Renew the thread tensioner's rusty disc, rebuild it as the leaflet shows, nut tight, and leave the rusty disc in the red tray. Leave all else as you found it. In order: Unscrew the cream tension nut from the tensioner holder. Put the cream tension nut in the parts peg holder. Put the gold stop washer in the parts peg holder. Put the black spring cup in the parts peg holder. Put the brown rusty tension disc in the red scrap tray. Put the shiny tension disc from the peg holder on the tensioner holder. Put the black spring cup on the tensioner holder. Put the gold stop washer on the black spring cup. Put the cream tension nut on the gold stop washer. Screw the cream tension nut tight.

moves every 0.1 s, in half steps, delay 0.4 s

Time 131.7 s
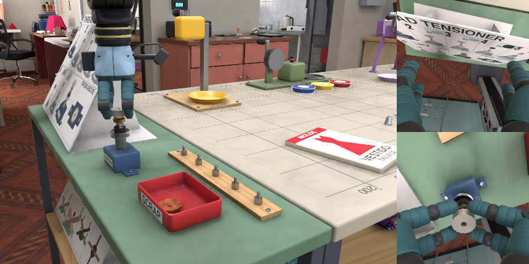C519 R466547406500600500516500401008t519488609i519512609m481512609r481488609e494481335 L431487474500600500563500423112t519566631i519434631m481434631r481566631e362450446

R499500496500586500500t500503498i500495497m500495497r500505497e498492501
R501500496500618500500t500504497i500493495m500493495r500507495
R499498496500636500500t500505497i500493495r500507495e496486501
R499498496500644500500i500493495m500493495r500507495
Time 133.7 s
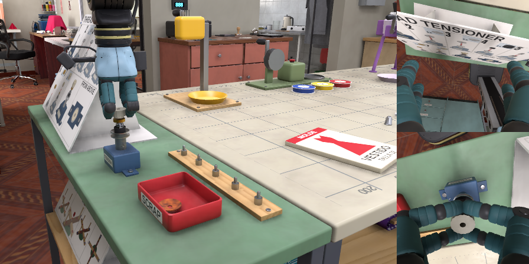C519 R466548406500600499477501597000t519494608i519506609m481506609r481494609e490471336 L431487474500600500564500423112t519566631i519434631m481434631r481566631e362450446

R501498497502648499500
R499498496502648499500e481472506
R499498498502646499500
R501498497500646500500e477470507
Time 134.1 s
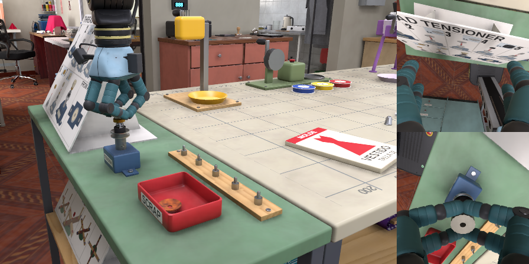C519 R466548406501600500556500583000t519495608i519506609m481506609r481494609e488467337 L431487474500600500564500423112t519566631i519434631m481434631r481566631e362450446

R501498497500648500500
R499498498500648500500
R499498496502640499500e471470509
R501498497502602499500
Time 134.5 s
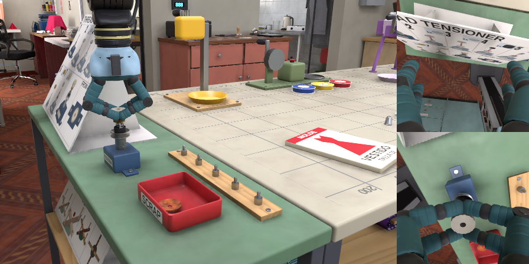C519 R466548406500600500599500515000t519495608i519506609m481506609r481494609e486463338 L431487474500600500564500423112t519566631i519434631m481434631r481566631e362450446

hold
hold
Rt500504497i500494495m500494495r500506495
Rt500503498i500495496m500495496r500505496
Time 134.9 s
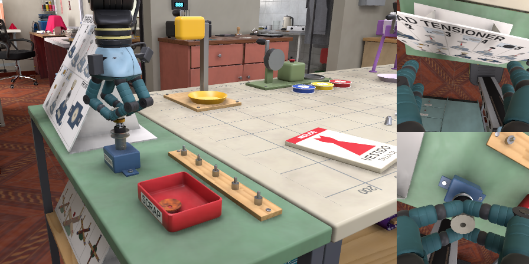C519 R466548406500600500578500438000t519495608i519506609m481506609r481494609e482458339 L431487474500600500563500423112t519566631i519434631m481434631r481566631e362450446

Rt500504498
Rt500503498i500496497m500496497r500504497
R499498496500498500500t500498499i500501498m500501498r500499498
Rt500493500i500507500m500507500r500493500
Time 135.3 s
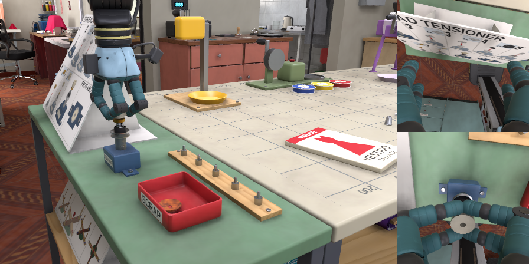C519 R466548406500600500561500421000t519494608i519506609m481506609r481494609e480456339 L431487474500600500564500423112t519566631i519434631m481434631r481566631e362450446

R499498496500496500500t500491500i500508500m500509500r500492500
R499498498500474500500t500492501i500508501m500509501r500492501
R499500498500434500500m500505501
R499500498500396500500t500499500i500502500m500502500r500498500e522526495
R501500497500370500500
R501500496500360500500
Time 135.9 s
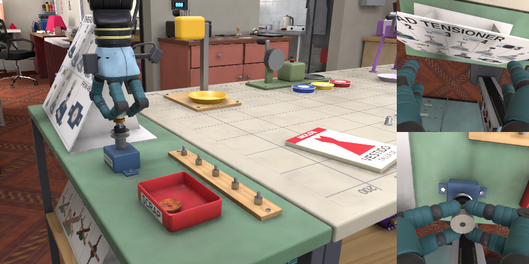C519 R466548406500600500561500421007t519488609i519511609m481511608r481489608e480456339 L431487474500600500563500423112t519566631i519434631m481434631r481566631e362450446

R501500496500356500500m500499500e523530495
R499498496500356500500
R499498498500354500500
R499498498500354500500e518530496
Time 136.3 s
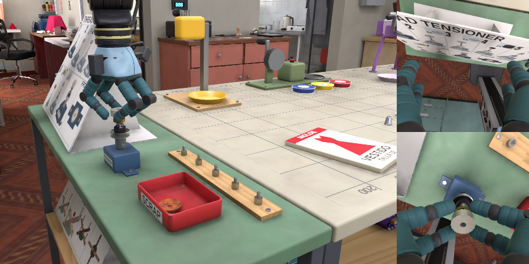C519 R466548406500600500591500458015t519485609i519515609m481516609r481484609e483459338 L431487474500600500564500423112t519566631i519434631m481434631r481566631e362450446

R501500497500354500500
R499500498500356500500e512524498
R501500496498356501500
R499500498500356500500
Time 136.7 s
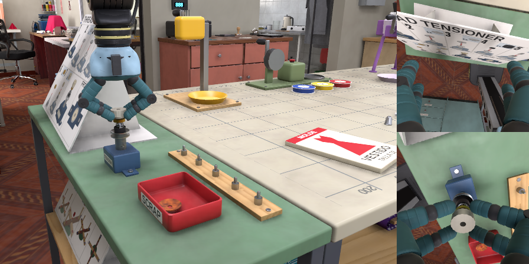C519 R466548406500600500593500537015t519485609i519515609m481515609r481485609e487464337 L431487474500600500563500423112t519566631i519434631m481434631r481566631e362450446

R499500498500354500500e510524499
R499500498500354500500
R501498496500354500500
R501498496500356500500e508520499
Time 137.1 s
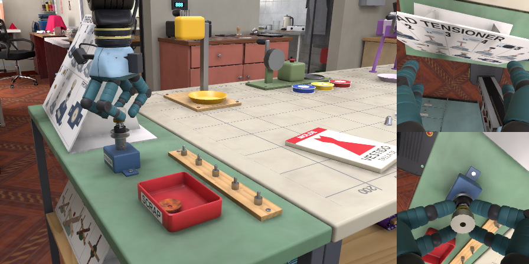C519 R466548406500600500537500593015t519485609i519515609m481515609r481485609e489468336 L431487474500600500563500423112t519566631i519434631m481434631r481566631e362450446

R499498496500356500500
R499500498500354500500
R499500498500354500500e504518501
R499500498499354498500
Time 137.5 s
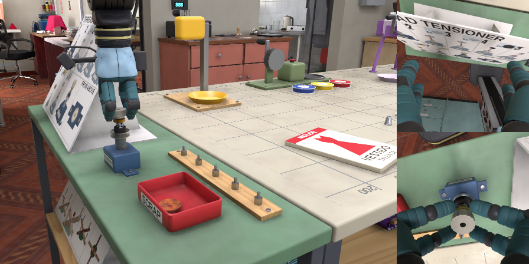C519 R466548406500600500457500590015t519485609i519515609m481515609r481485609e491472336 L431487474500600500564500423112t519566631i519434631m481434631r481566631e362450446

R499498498499356498500
R499498496500356500500e503514501
R501498496500356500500
R501500497500354500500
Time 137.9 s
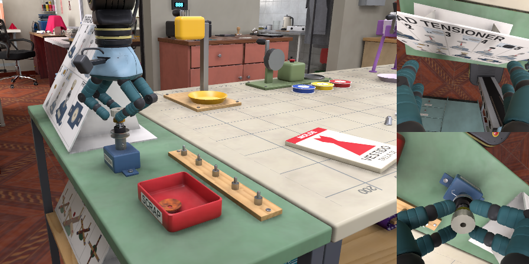C519 R466548406500600500405500531015t519485609i519515609m481515609r481485609e492476335 L431487474500600500563500423112t519566631i519434631m481434631r481566631e362450446

R499500498500354500500e503514501
R499500498500354500500
R499500496500354500500
R499500496500380500500e502508499
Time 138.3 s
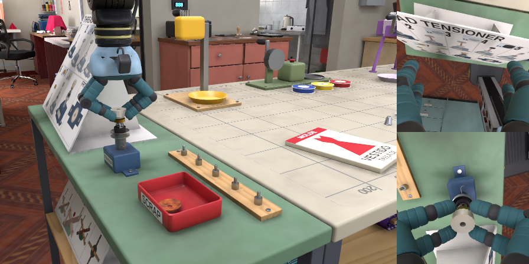C519 R466548406500600500412500452015t519485609i519515609m481515609r481485609e493478335 L431487474500600500564500423112t519566631i519434631m481434631r481566631e362450446

R499498496500422500500
hold
R499498498
hold
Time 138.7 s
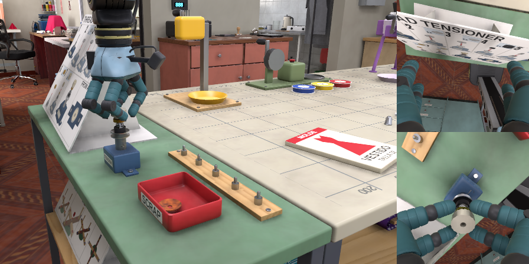C519 R466548406500600500476500403015t519485609i519515609m481515609r481485609e494480335 L431487474500600500563500423112t519566631i519434631m481434631r481566631e362450446

hold
hold
R499500496502502499500t500505500i500495500m500495500r500505500
hold
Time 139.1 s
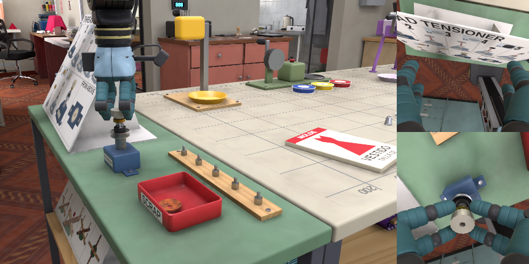C519 R466548406500600499509499400015t519485609i519515609m481515609r481485609e494480335 L431487474500600500563500423112t519566631i519434631m481434631r481566631e362450446

R501498497500504500500t500505500i500495500m500495500r500505500
R501498497500504500500t500505500i500495500m500495500r500505500
R499498498500504500500t500505500i500495500m500495500r500505500
R499500498500510500500t500505500i500495500m500495500r500505500
R499500498500544500500t500500499i500499499m500499499r500501499
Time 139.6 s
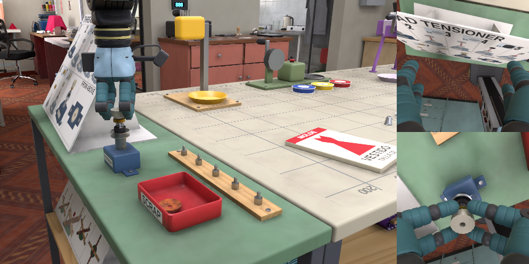C519 R466548406500600500509500400007t519489609i519512609m481511609r481488609e494480335 L431487474500600500563500423112t519566631i519434631m481434631r481566631e362450446

R499500496500586500500t500501498i500497497m500497497r500502497
R499500496502620499500t500502497i500496496m500495496r500504496e498492501
R499500498502636499500t500504497i500495496m500494495r500505496
R499498498502642499500t500504497i500494496m500493495r500506496e495486504
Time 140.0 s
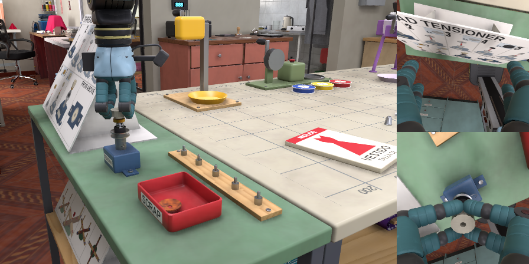C519 R466548406500600500504500400000t519493610i519507610m481507610r481493609e494480335 L431487474500600500564500423112t519566631i519434631m481434631r481566631e362450446

R499498498500646500500t500505497i500494496r500506496
R499498496500648500500r500506496e494482502
R499498498500648500500i500494496
R499498498500648500500m500493496
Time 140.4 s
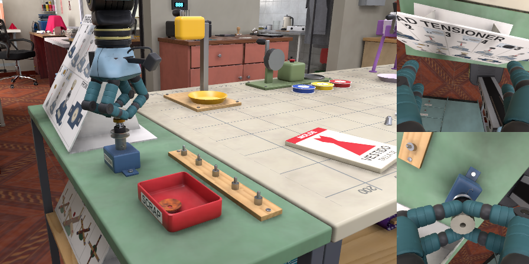C519 R466548406501600500444500417000t519493608i519506608m481506608r481493608e494480335 L431487474500600500563500423112t519566631i519434631m481434631r481566631e362450446

R501498497502648499500e494484502
R501498497502648499500
R499498498500646500500r500506496e492480502
R499498498501646502500
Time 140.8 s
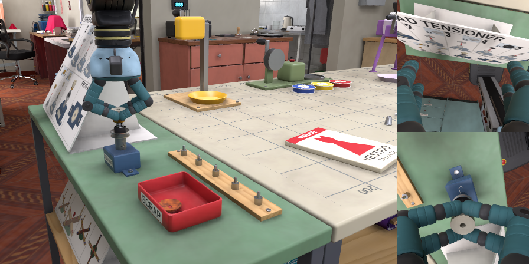C519 R466548406501600500401500485000t519494608i519505608m481506608r481494607e493477336 L431487474500600500564500423112t519566631i519434631m481434631r481566631e362450446

R499498498501648502500e492480502
R499498498502648499500
R501498496500648500500
R501498496500646500500e489478504
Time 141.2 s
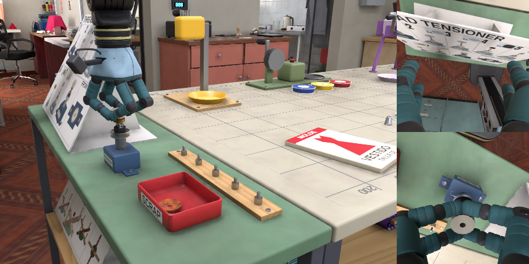C519 R466548406501600500422501563000t519494608i519505608m481506608r481494608e492475336 L431487474500600500564500423112t519566631i519434631m481434631r481566631e362450446

R499498498500646500500
R499498498502648499500m500493495
R499498498502648499500e487476504
R499498496502648499500
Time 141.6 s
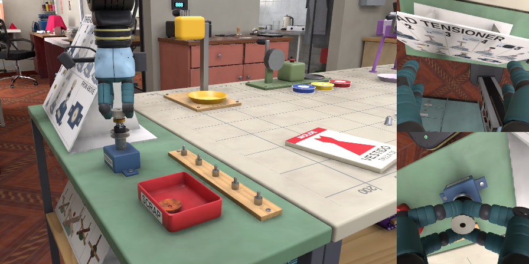C519 R466548406500600500494500600000t519494608i519505608m481506608r481494608e491471336 L431487474500600500563500423112t519566631i519434631m481434631r481566631e362450446

R499498498500648500500e483472505
R499498496500648500500
R499498498500646500500e479472507
R501498497502646499500
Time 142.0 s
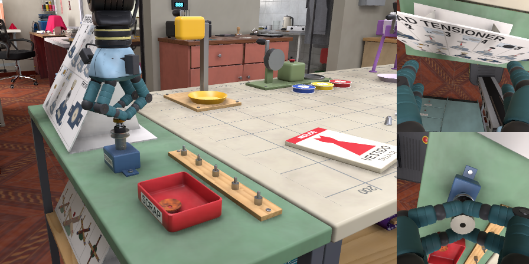C519 R466548406500600500569500572000t519494608i519505608m481505608r481494608e489468337 L431487474500600500563500423112t519566631i519434631m481434631r481566631e362450446

R501498497502646499500t500505497e475470508
R499498498500648500500
R501498497500640500500
R501498497500602500500i500493495
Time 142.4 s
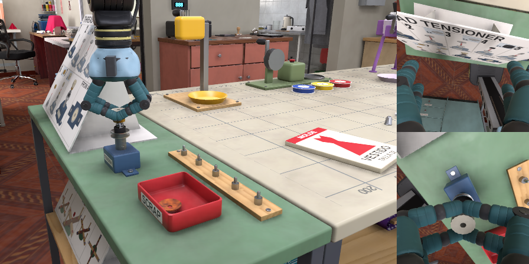C519 R466548406500600500600500498000t519494608i519505608m481504607r481496607e486463338 L431487474500600500564500423112t519566631i519434631m481434631r481566631e362450446

hold
R501498497500524500500
hold
Rt500504498i500494496m500496497r500504497
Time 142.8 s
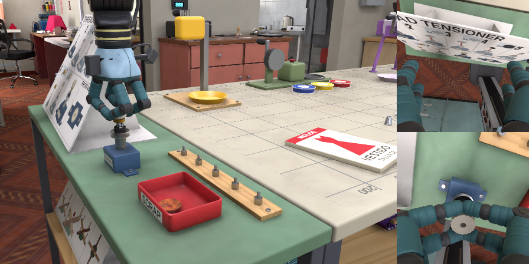C519 R466548406500600500568500427000t519494608i519505608m481504607r481496607e482459339 L431487474500600500564500423112t519566631i519434631m481434631r481566631e362450446

Rt500505497m500495496r500505496
Ri500493495
R501498497500498500500t500504497i500495496m500496497r500504497
R501498496500496500500t500498499i500500498m500502499r500498499
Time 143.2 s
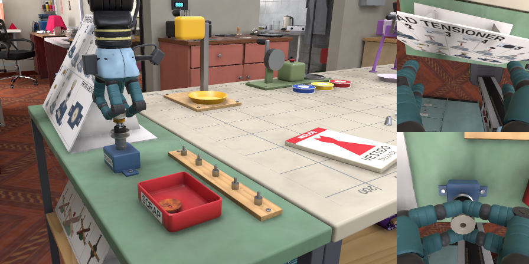C519 R466548406500600500555500416000t519494608i519505608m481504607r481496607e481457339 L431487474500600500564500423112t519566631i519434631m481434631r481566631e362450446

Rt500493500i500507500m500509501r500492501
R501498497500496500500t500491501i500509501m500511502r500489502
R499498498500472500500i500509501m500511502r500490502e501504502
R499498498500432500500t500496501i500506501m500508501r500492501
R497500497500394500500i500502500m500503500r500497500
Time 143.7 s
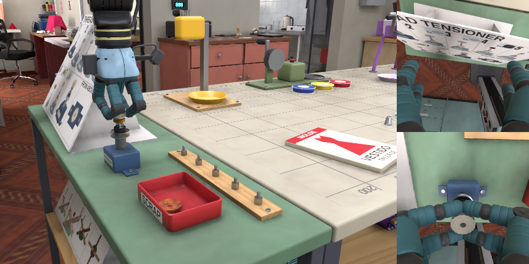C519 R466548406500600500555500417000t519493608i519506608m481504607r481495607e481457339 L431487474500600500564500423112t519566631i519434631m481434631r481566631e362450446

R499500496500370500500r500500501e525528494
R501500496500360500500m500499500r500501500
R501500497500356500500r500501500e522530495
R499500498500354500500
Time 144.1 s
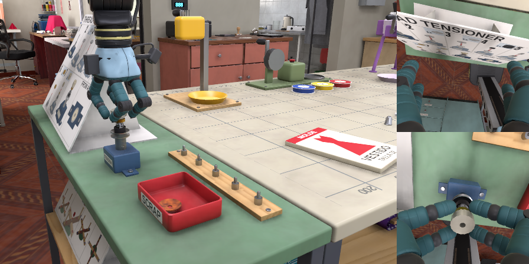C519 R466548406500600500572500430014t519485609i519515609m481516609r481484609e481458339 L431487474500600500563500423112t519566631i519434631m481434631r481566631e362450446

R499498498500354500500r500501500e518530496
R499498496498354501500
R501498496498354501500e516528497
R499500498500354500500
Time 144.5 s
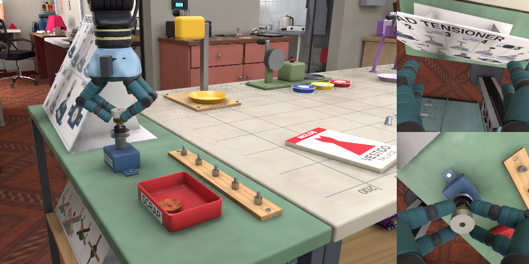C519 R466548406501600500600499501015t519485609i519515609m481516609r481484609e485462338 L431487474500600500563500423112t519566631i519434631m481434631r481566631e362450446

R499500498500354500500e514526498
R499500498500352500500
R499500498500352500500e510524499
R499500498500354500500
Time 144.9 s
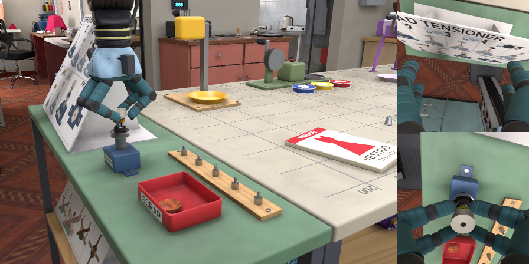C519 R466548406501600500567500574015t519485609i519515609m481515609r481485609e488467337 L431487474500600500563500423112t519566631i519434631m481434631r481566631e362450446

R501500496498354501500e508520498
R501498496498354501500
R501498496500354500500e506518500
R499498498500354500500
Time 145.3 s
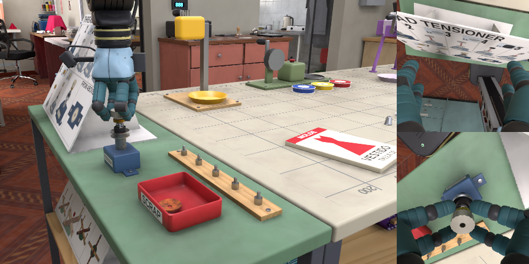C519 R466548406500600500491500600015t519485609i519515609m481515609r481485609e490471336 L431487474500600500563500423112t519566631i519434631m481434631r481566631e362450446

R499500498500354500500
R499500498500354500500e504514499
R499500498500354500500
R499498498500352500500
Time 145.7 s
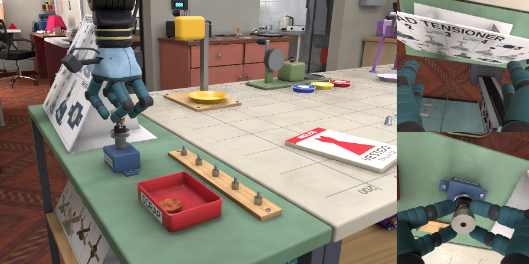C519 R466548406500600500421500561015t519485609i519515609m481515609r481485609e492474336 L431487474500600500563500423112t519566631i519434631m481434631r481566631e362450446

R499498496500352500500e504514499
R499498496500354500500
R501500496500354500500
R499500498500354500500e501510502
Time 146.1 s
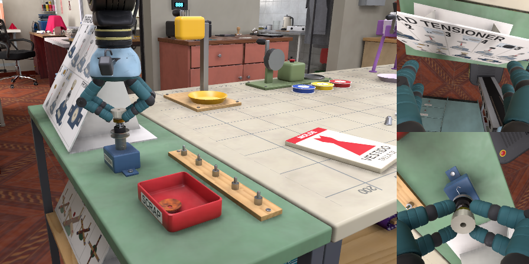C519 R466548406500600500400500494015t519485609i519515609m481515609r481485609e493477335 L431487474500600500564500423112t519566631i519434631m481434631r481566631e362450446

R499500498500354500500
R499500498502378499500
R499498496502422499500
hold
